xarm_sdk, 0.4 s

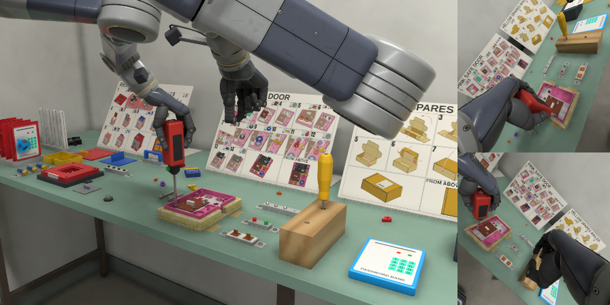R 443 -99 269, 0 0 -100, 98 20 0, 4, tips 18 33 106, 18 61 108, 6 44 74, -10 40 66, -21 39 59. L 495 118 191, -2 0 -100, -83 56 2, 34, tips 25 -22 124, 20 -73 125, 3 -69 124, -12 -65 120, -28 -68 110. Base. Camera -206 -532 428, 79 55 -27, 57 -82 -1
right.set_servo_cartesian([442.8, -99.5, 269.5, 180.0, -0.2, 101.8])
right.set_gripper_position(39)
right.move_thumb(17.9, 32.9, 106.3)
right.move_index(17.9, 61.0, 108.2)
right.move_middle(6.5, 43.6, 74.2)
right.move_ring(-9.9, 40.1, 66.0)
right.move_little(-21.5, 38.8, 59.3)
left.set_servo_cartesian([494.9, 118.0, 191.2, 178.9, -0.6, -123.9])
left.set_gripper_position(297)
left.move_thumb(25.2, -22.5, 124.0)
left.move_index(19.5, -73.3, 125.4)
left.move_middle(3.3, -68.7, 124.3)
left.move_ring(-12.0, -64.7, 120.3)
left.move_little(-27.6, -68.2, 109.5)
base.move(0.0, 0.0, 0.0)

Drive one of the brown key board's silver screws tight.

right.set_servo_cartesian([443.4, -99.5, 269.2, 180.0, -0.2, 101.8])
right.set_gripper_position(40)
right.move_thumb(18.0, 32.2, 106.3)
right.move_index(17.6, 60.9, 108.2)
right.move_middle(6.4, 43.8, 73.7)
right.move_ring(-10.0, 40.7, 65.5)
right.move_little(-21.2, 38.9, 59.3)
left.set_servo_cartesian([493.7, 116.6, 189.7, 178.6, -1.1, -119.8])
left.set_gripper_position(169)
left.move_thumb(10.2, -63.6, 105.9)
left.move_index(20.6, -44.3, 116.3)
left.move_middle(4.5, -60.0, 121.4)
left.move_ring(-12.0, -61.9, 120.2)
left.move_little(-27.5, -68.0, 109.5)
base.move(0.1, -0.1, 0.0)
